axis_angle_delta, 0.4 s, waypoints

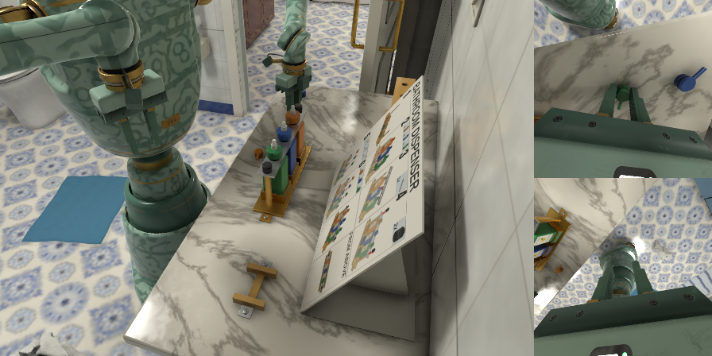R 362 -199 221, 0 0 -100, -19 -98 0, 33. L 307 332 14, 0 0 -100, 4 100 0, 23. Base. Camera 925 -487 638, -50 55 -66, 76 64 -4

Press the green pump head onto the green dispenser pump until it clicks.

right position: 0.0 0.0 0.0
left position: 0.8 -1.2 6.7; rotation: 0.00 -0.01 1.00 16.7; gripper: 0.0
base: 0.0 0.0 0.0
